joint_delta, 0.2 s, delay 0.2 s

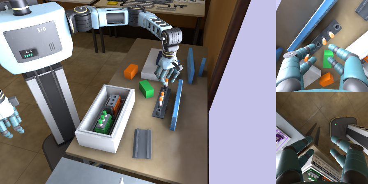R joints 84 64 -81 132 91 -94 -109, 356 -203 191, 0 0 -100, -100 6 0, 41, tips 19 -29 131, 19 29 131, -19 29 131, -19 -29 131. L joints 80 75 -78 89 -93 92 -86, 466 449 174, 0 0 -100, -16 -99 0, 29, tips 18 22 131, 19 -22 131, -19 -22 131, -19 22 131. Torso joints 707. Base. Camera 961 -97 735, -60 45 -66, 60 80 0

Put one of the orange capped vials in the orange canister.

R500492498490498497498500i500500500m500500500r500500500 L499492499488499500496499t500500500i500500500m500500500r500500500 B476488501
